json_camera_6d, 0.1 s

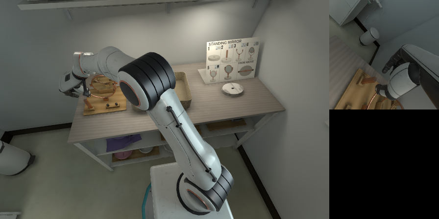R -478 -82 784, -8 31 95, -99 7 -11, 24, tips 21 35 177, 21 98 178, 9 62 106, -14 57 94, -30 56 85. Base. Camera 1526, 0 -60 -80
{"arm": {"position": [-0.478, -0.082, 0.784], "rotation": [0.102, 0.949, -0.297, -0.992, 0.074, -0.106], "gripper": 0.024, "thumb": [0.021, 0.035, 0.177], "index": [0.021, 0.098, 0.178], "middle": [0.009, 0.062, 0.106], "ring": [-0.014, 0.057, 0.094], "little": [-0.030, 0.056, 0.085]}, "base": [0.000, 0.000, 0.000]}

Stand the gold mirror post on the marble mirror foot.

{"arm": {"position": [-0.487, -0.077, 0.805], "rotation": [0.091, 0.953, -0.288, -0.992, 0.063, -0.107], "gripper": 0.023, "thumb": [0.021, 0.035, 0.176], "index": [0.021, 0.098, 0.178], "middle": [0.009, 0.062, 0.105], "ring": [-0.014, 0.056, 0.094], "little": [-0.030, 0.056, 0.085]}, "base": [0.000, 0.000, 0.000]}
